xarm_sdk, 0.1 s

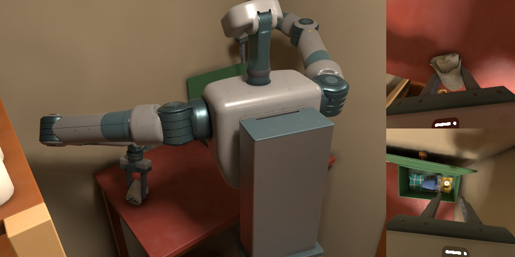R 811 -281 387, 10 -8 -99, 28 -95 10, 59. L 406 394 16, -17 12 -98, -62 -79 0, 56. Base. Camera -761 368 980, 85 -18 -50, -25 -97 -7
right.set_servo_cartesian([811.0, -281.2, 386.8, 174.1, -4.3, 16.8])
right.set_gripper_position(392)
left.set_servo_cartesian([405.6, 393.8, 16.2, 179.7, 11.9, -38.0])
left.set_gripper_position(370)
base.move(0.0, 0.0, 0.0)

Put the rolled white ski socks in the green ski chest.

right.set_servo_cartesian([810.9, -281.2, 386.9, 174.2, -4.3, 16.8])
left.set_servo_cartesian([405.5, 393.4, 16.1, 179.6, 12.0, -38.0])
left.set_gripper_position(350)
base.move(0.1, -0.1, 0.0)
